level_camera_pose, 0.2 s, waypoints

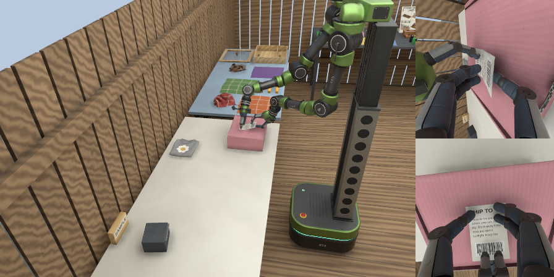R 152 1188 1883, -13 99 4, 25 -1 97, 32, tips 0 -26 146, 12 23 146, -12 23 146. L 233 1175 1868, -80 55 24, 51 84 -19, 15, tips 0 18 146, 12 -14 147, -12 -14 146. Base. Camera 1299, -4 56 82, 100 7 0
R538797721487599504525499597032t500500500i500500500m500500500 L558794717420555524551584481015t500500500i500500500m500500500 B500500500

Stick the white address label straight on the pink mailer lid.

R538798721486599504525500597034t500501500i500501500m500504502 L561793716420555524551584481024t500506500i500496500m500495501
